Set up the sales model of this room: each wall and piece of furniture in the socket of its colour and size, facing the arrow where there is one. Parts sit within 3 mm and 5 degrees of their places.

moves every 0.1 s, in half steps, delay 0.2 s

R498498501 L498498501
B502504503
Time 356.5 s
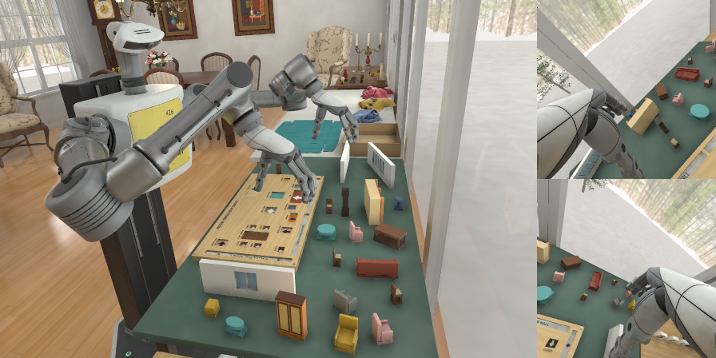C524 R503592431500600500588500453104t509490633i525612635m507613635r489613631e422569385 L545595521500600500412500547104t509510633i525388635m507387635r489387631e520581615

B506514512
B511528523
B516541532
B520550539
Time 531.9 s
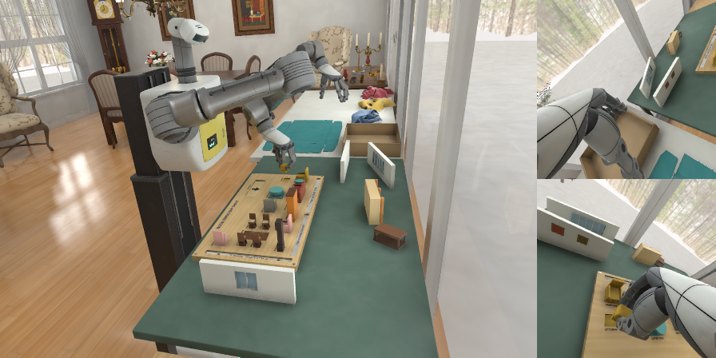C524 R508634569504600501566499425018t515531634i526565635m506566635r489546560e516543521 L567595665500600500429500570104t509510633i525388635m506387635r489387631e477583710

R497500499500576500500t499527490e495500518
R497498499502576499500t499527490
R497500499502574499500t499527490
R499500498502574499500t499527490
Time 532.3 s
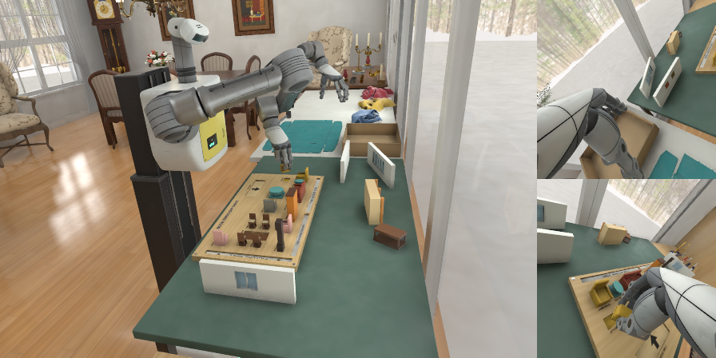C524 R508634569504600499509499400018t515531634i526565635m506566635r489546560e516544525 L567595665500600500429500570104t509510633i525388635m507387635r489387631e477583710

R499500498500576500500t499527490
R497500499500576500500t499527490
R497500499502574499500t499527490
R497500499502574499500t499527490
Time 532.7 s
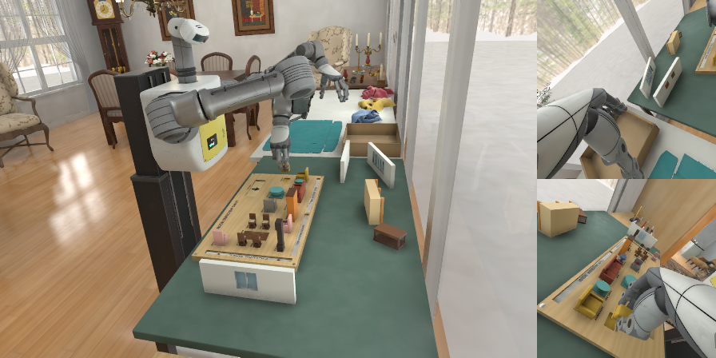C524 R508634569504600497460499408018t515531634i526565635m506566635r489546560e518550520 L567595665500600500429500570104t509510633i525388635m507387635r489387631e477583710

R497500499502574499500t499527490
R497500499502574499500t499527490
R497500497500576500500t499527490
R497500497500576500500t499527490
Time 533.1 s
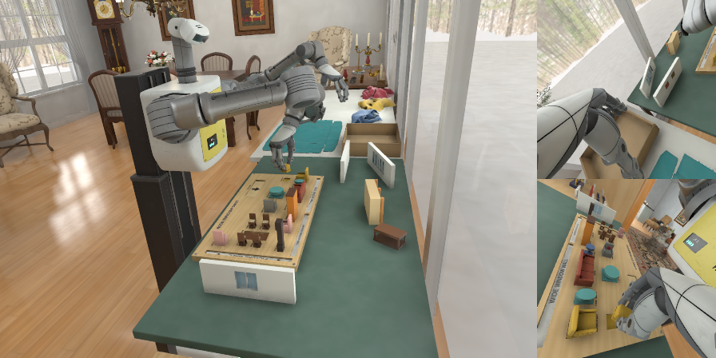C524 R508634569503600496418500443018t515531634i526565635m506566635r489546560e520555510 L567595665500600500429500570104t509510633i525388635m507387635r489387631e477583710

R497502497502574499500t499527490
R499508498502572499500t499527490
R499514498502566499500t499527490
R497524499502550499500t499527490
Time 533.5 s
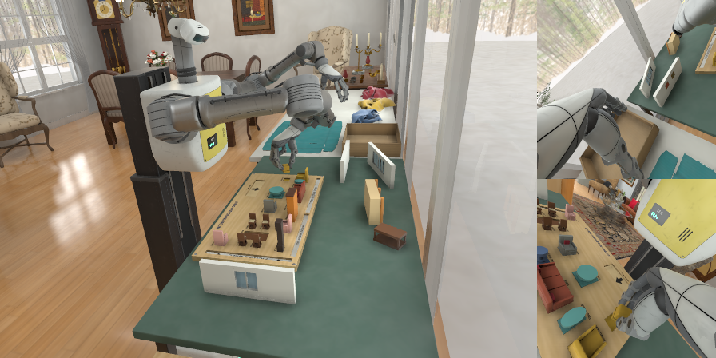C524 R508635569500600495400500502018t515531634i526565635m506566635r489546560e520558497 L567595665500600500429500570104t509510633i525388635m507387635r489387631e477583710

R496530499502530499500t499527490
R497526499500512500500t498527490
R497512499t498527490
R497502499502500499500t498527490
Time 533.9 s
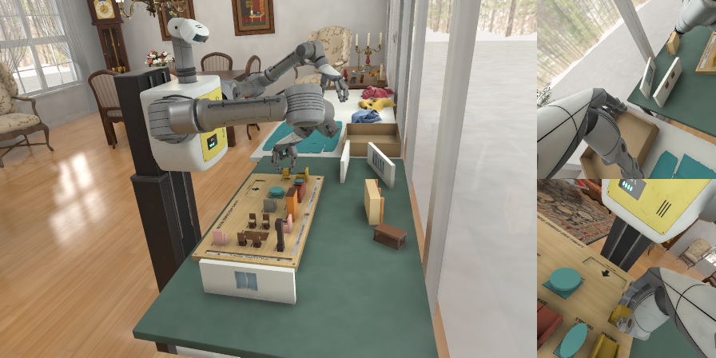C524 R508641569498600495404500528018t515531634i526565635m506566635r489546560e520562490 L567595665500600500429500570104t509510633i525388635m507387635r489387631e477583710

Rt498527490
Rt498527490
R497500499t498527490
R497504499502502499500t498527490
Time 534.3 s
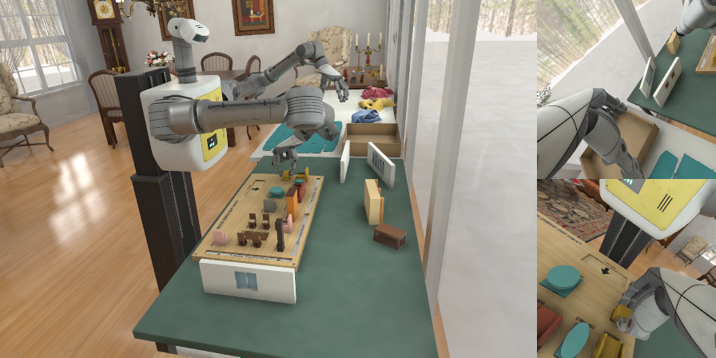C524 R508641569498600495404500528018t515531634i526565635m506566635r489546560e520563490 L567595665500600500429500570104t509510633i525388635m507387635r489387631e477583710

R497506499t498527490
R497508499502502499500t498527490
R497508499t498527490
R497508499t498527490
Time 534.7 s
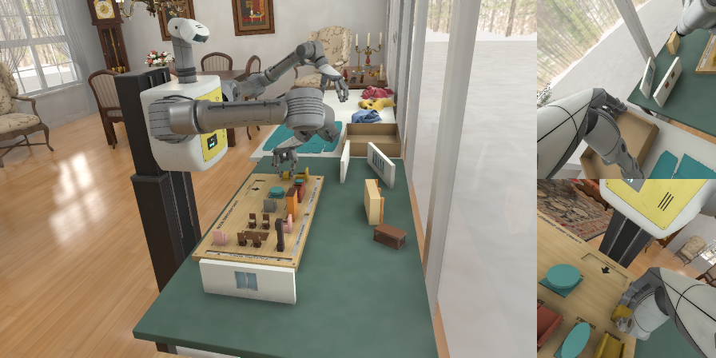C524 R508643569498600496404500529018t515531634i526565635m506566635r489546560e520564489 L567595665500600500429500570104t509510633i525388635m507387635r489387631e477583710

R497508499t498527490
Rt498527490
Rt498527490
Rt498527490
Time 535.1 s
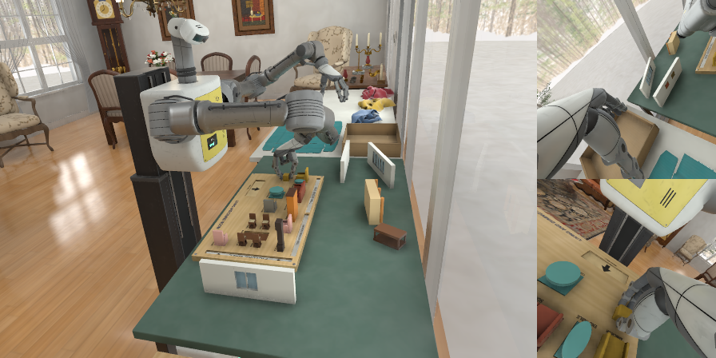C524 R508644569499600497404500529018t515531634i526565635m506566635r489546560e520565489 L567595665500600500429500570104t509510633i525388635m507387635r489387631e477583710

Rt498527490
Rt499514496i499493498m500494498
Rt500500501i500499500m500499500
Rt500499500i500501500m500501500
hold
Rt500500499i500501500m500501500
Ri500501500m500501500
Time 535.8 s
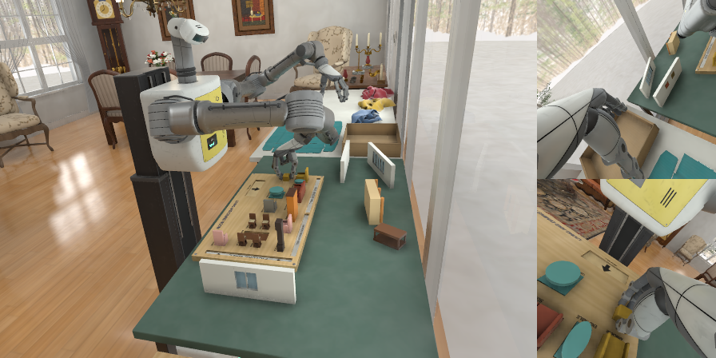C524 R508645569499600497404500529022t515529634i526567636m507568635r489546560e520565489 L567595665500600500429500570104t509510633i525388635m507387635r489387631e477583710

Rt499496500i500505500m500505500r500500501
Rt499495500i499509500m500507500r500498505
R497488499t499497500i499507500r500499506
R497470499t500501500i499503500r500499506
R502456499500492500500r500499506
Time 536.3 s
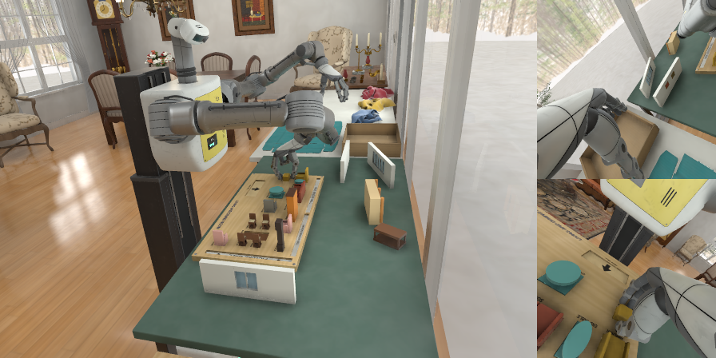C524 R508644569499600497404500529034t514524634i526575636m507574635r489545565e520565489 L567595665500600500429500570104t509510633i525388635m507387635r489387631e477583710

R510452499500476500500
R521456500500458500500r500499503
R532464502500440500500
R539472502500428500500
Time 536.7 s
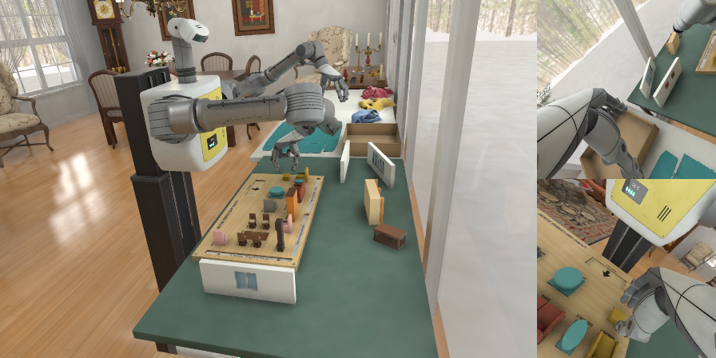C524 R510634569499600497401500513032t515526634i525575636m507575635r489544571e520559493 L567595665500600500429500570104t509510633i525388635m507387635r489387631e477583710

R541476504499424498500
R541478504499424498500
R543480503499422498500
R545484502499422498500
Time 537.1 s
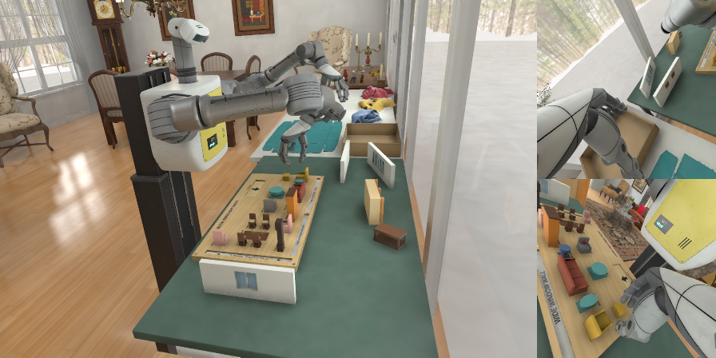C524 R519629570500600498408500460032t515526634i525575636m507575635r489543571e520555508 L567595665500600500429500570104t509510633i525388635m507387635r489387631e477583710

R545484502497424499500e484456568
R547484502497424499500e481448565
R549486503499422498500e479450553
R551488502499422498500e484466537
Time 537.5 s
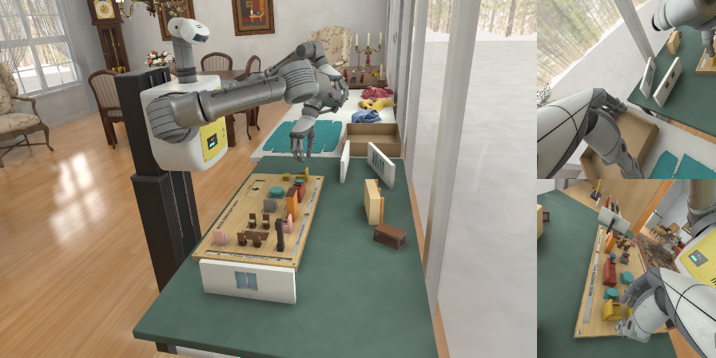C524 R531626571501600499450499413032t515526634i525575636m507575635r489543571e517547520 L567595665500600500429500570104t509510633i525388635m506387635r489387631e477583710

R553488502499424498500e490478520
R556486503501424497500
R558488502501422497500
R559484502499422498500
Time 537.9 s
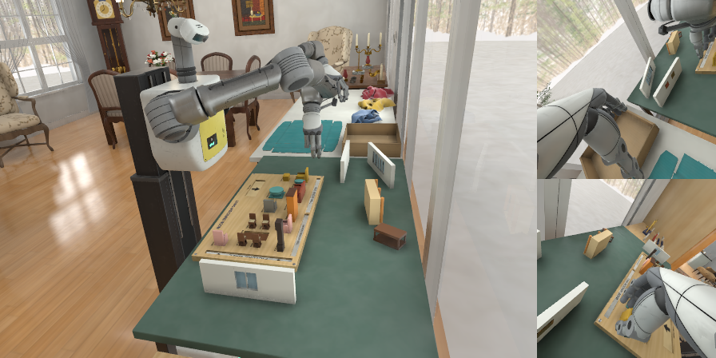C524 R543624572502600500504500400032t515526634i525575636m507575635r489543571e515541525 L567595665500600500429500570104t509510633i525388635m507387635r489387631e477583710

R562484503500422500500
R566488504500422500500e502488474
R571492505501424497500e505496465
R577498505501424497500
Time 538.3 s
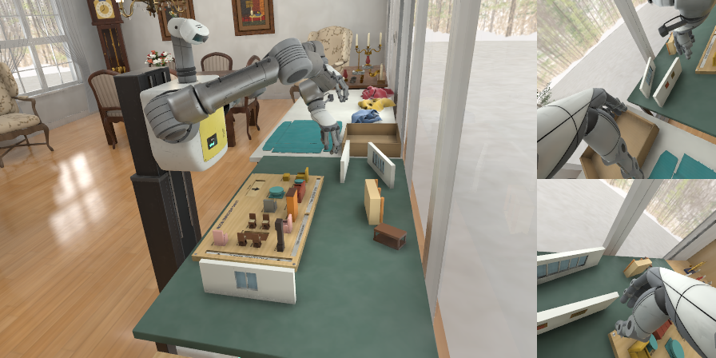C524 R555621573500600500552500414032t515526634i525575636m507575635r489543571e514535521 L567595665500600500429500570104t509510633i525388635m506387635r489387631e477583710

R583498503501424497500
R590500505499422498500
R599500506499422498500
R607504507502426499500
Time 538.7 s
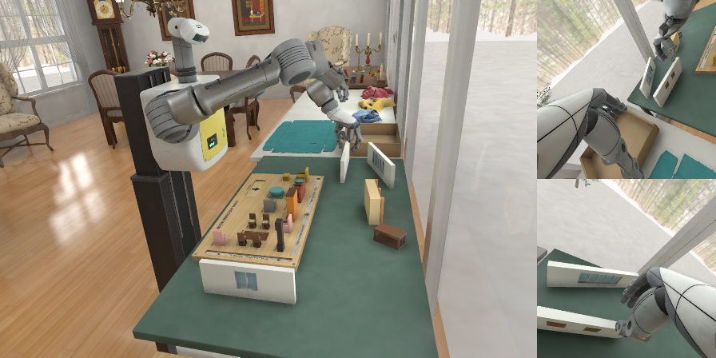C524 R572621575500600500589500455032t515526634i525575636m507575635r489543571e516537512 L567595665500600500429500570104t509510633i525388635m507387635r489387631e477583710

R614508507502434499500
R598514504501450497500
R564522503503470495500
R532518500503486495500
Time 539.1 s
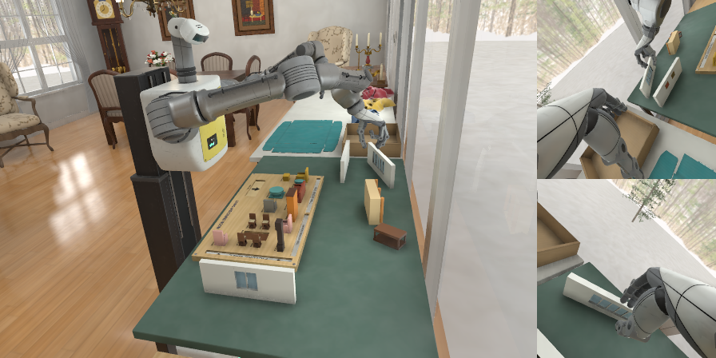C524 R597624576498600499600502503032t515527634i525575636m507575635r489543571e519550508 L567595665500600500429500570104t509510633i525388635m507387635r489387631e477583710

R510508499
hold
hold
hold
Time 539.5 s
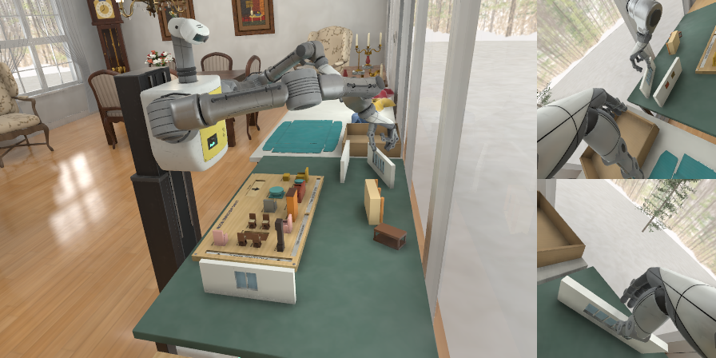C524 R599626577500600500600500506032t515526634i525575636m507575635r489543571e520554509 L567595665500600500429500570104t509510633i525388635m507387635r489387631e477583710

R497512499t500501500i500499500m500499500
R495524497
R495528497
R497524497
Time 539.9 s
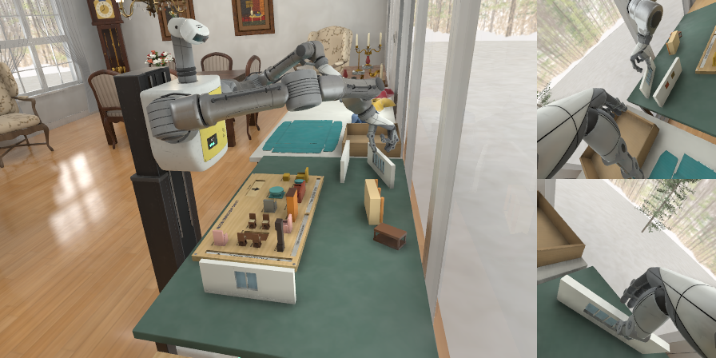C524 R599629577500600500600500506031t515527634i525574636m507574635r489543571e520555509 L567595665500600500429500570104t509510633i525388635m506387635r489387631e477583710

R497514497
hold
hold
R497498499
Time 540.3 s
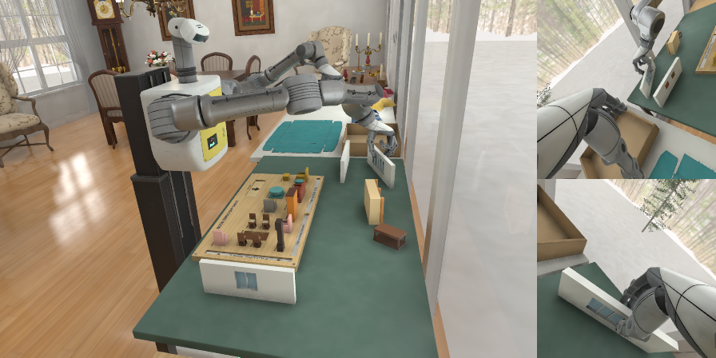C524 R599632576500600500600500506031t515527634i525574636m507574635r489543571e520557509 L567595665500600500429500570104t509510633i525388635m507387635r489387631e477583710

Ri500497500m500498500
Rt501504500i500494500m500495500
Ri500494500
Ri500494500m500495500
Rt500503501i500494500m500495500
Ri500494500m500495500
